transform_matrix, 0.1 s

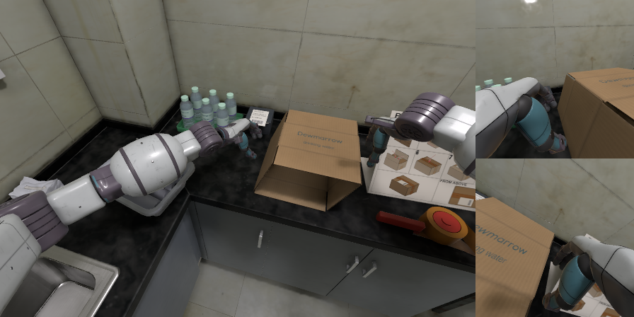R 736 -372 182, 1 0 -100, 96 -29 1, 70, tips 21 13 153, 30 104 154, 6 103 154. L 809 7 115, 18 -54 -83, -95 11 -28, 70, tips 21 -13 153, 30 -103 155, 6 -103 155. Base. Head 6 46. Camera 161 8 702, 69 7 -72, 10 -100 0
right matrix: 0.292 0.956 0.010 0.736 0.956 -0.293 0.004 -0.372 0.006 0.008 -1.000 0.182; gripper: 0.070; thumb: 0.021 0.013 0.153; index: 0.030 0.104 0.154; middle: 0.006 0.103 0.154
left matrix: -0.239 -0.955 0.178 0.809 -0.838 0.110 -0.535 0.007 0.491 -0.277 -0.826 0.115; gripper: 0.070; thumb: 0.021 -0.013 0.153; index: 0.030 -0.103 0.155; middle: 0.006 -0.103 0.155
base: 0.000 0.000 0.000
head: 0.099 0.799

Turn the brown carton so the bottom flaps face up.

right matrix: 0.292 0.956 0.027 0.735 0.956 -0.293 0.005 -0.379 0.013 0.025 -1.000 0.181; thumb: 0.021 0.013 0.154; index: 0.030 0.103 0.154
left matrix: -0.250 -0.912 0.326 0.811 -0.882 0.076 -0.465 -0.002 0.399 -0.404 -0.823 0.123; gripper: 0.071; index: 0.029 -0.104 0.155; middle: 0.006 -0.104 0.155
